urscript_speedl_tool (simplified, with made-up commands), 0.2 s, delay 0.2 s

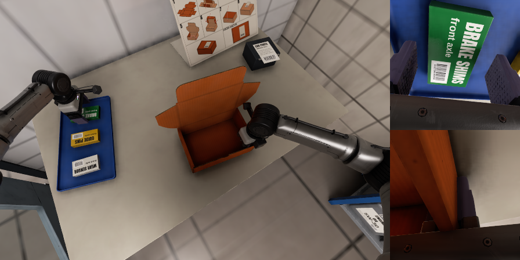R 200 647 242, 0 100 0, 93 0 36, 9. L -445 637 366, 0 100 -1, 17 -1 -99, 82. Base. Head -6 66. Camera 677, 0 91 41, 100 0 0

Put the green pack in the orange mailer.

right: speedl(in_tool([0.110, -0.032, -0.001, 0.00, 0.00, 0.00]), a=5)
right: rq_move(243)
left: speedl(in_tool([0.003, 0.000, 0.008, 0.00, 0.00, 0.00]), a=5)
left: rq_move(33)
set_base([0.000, 0.000, 0.00])
set_head([0.00, 0.00])
